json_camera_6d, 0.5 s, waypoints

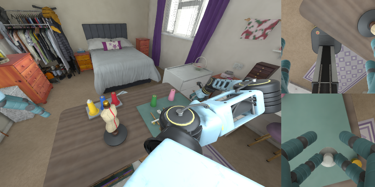R 441 47 766, -7 48 88, 99 -11 13, 29, tips 19 -22 131, 19 23 131, -19 16 131, -19 -15 130. L -329 90 238, -1 77 64, 50 -55 67, 112, tips 19 66 131, 19 -66 131, -19 -66 131, -19 66 131. Base. Head -60 39. Camera 628, 1 -77 -63
{"right": {"position": [0.441, 0.047, 0.766], "rotation": [-0.157, -0.871, 0.465, 0.985, -0.105, 0.135], "gripper": 0.029, "thumb": [0.019, -0.022, 0.131], "index": [0.019, 0.023, 0.131], "middle": [-0.019, 0.016, 0.131], "ring": [-0.019, -0.015, 0.130]}, "left": {"position": [-0.329, 0.090, 0.238], "rotation": [-0.868, -0.321, 0.379, 0.496, -0.549, 0.672], "gripper": 0.112, "thumb": [0.019, 0.066, 0.131], "index": [0.019, -0.066, 0.131], "middle": [-0.019, -0.066, 0.131], "ring": [-0.019, 0.066, 0.131]}, "base": [0.000, 0.000, 0.000], "head": [-1.051, 0.689]}

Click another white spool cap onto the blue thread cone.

{"right": {"position": [0.306, 0.020, 0.745], "rotation": [-0.350, -0.838, 0.419, 0.925, -0.237, 0.298], "gripper": 0.029, "thumb": [0.019, -0.022, 0.131], "index": [0.019, 0.023, 0.131], "middle": [-0.019, -0.002, 0.123], "ring": [-0.019, 0.001, 0.123]}, "left": {"position": [-0.329, 0.089, 0.239], "rotation": [-0.868, -0.321, 0.379, 0.496, -0.549, 0.673], "gripper": 0.112, "thumb": [0.019, 0.066, 0.131], "index": [0.019, -0.066, 0.131], "middle": [-0.019, -0.066, 0.131], "ring": [-0.019, 0.066, 0.131]}, "base": [0.000, 0.000, 0.000], "head": [-1.050, 0.690]}
